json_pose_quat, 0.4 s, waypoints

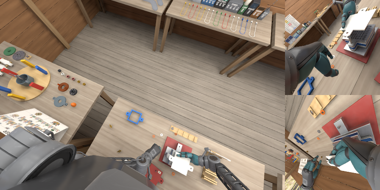R 174 -277 152, -37 92 13, -3 13 -99, 1, tips 15 38 124, 21 53 126, 4 55 124, -13 53 121. L 128 -113 134, 1 0 -100, -88 48 0, 29, tips 15 -16 124, 15 -77 125, 6 -44 74, -10 -41 66. Base. Camera 208 24 995, 30 15 -94, 44 -90 0
{"right": {"position": [0.174, -0.277, 0.152], "rotation": [0.739, -0.647, -0.132, 0.137], "gripper": 0.001, "thumb": [0.015, 0.038, 0.124], "index": [0.021, 0.053, 0.126], "middle": [0.004, 0.055, 0.124], "ring": [-0.013, 0.053, 0.121]}, "left": {"position": [0.128, -0.113, 0.134], "rotation": [0.004, -0.509, 0.861, 0.001], "gripper": 0.029, "thumb": [0.015, -0.016, 0.124], "index": [0.015, -0.077, 0.125], "middle": [0.006, -0.044, 0.074], "ring": [-0.010, -0.041, 0.066]}, "base": [0.000, 0.000, 0.000]}

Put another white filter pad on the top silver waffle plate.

{"right": {"position": [0.174, -0.276, 0.148], "rotation": [0.738, -0.647, -0.132, 0.137], "gripper": 0.000, "thumb": [0.018, 0.047, 0.121], "index": [0.020, 0.045, 0.123], "ring": [-0.013, 0.052, 0.121]}, "left": {"middle": [0.006, -0.043, 0.074]}}
